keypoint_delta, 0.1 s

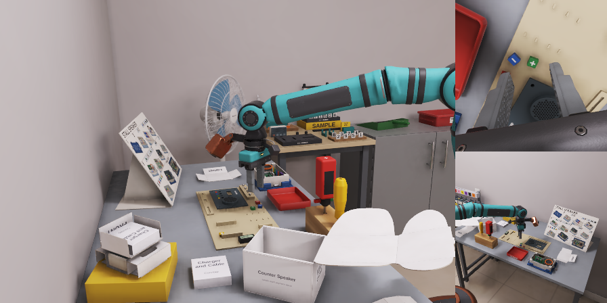R 73 424 1160, 0 100 0, -62 0 -78, 40. Camera 515, -1 26 97, 100 4 0

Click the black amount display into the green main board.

R483512417514501492486501509
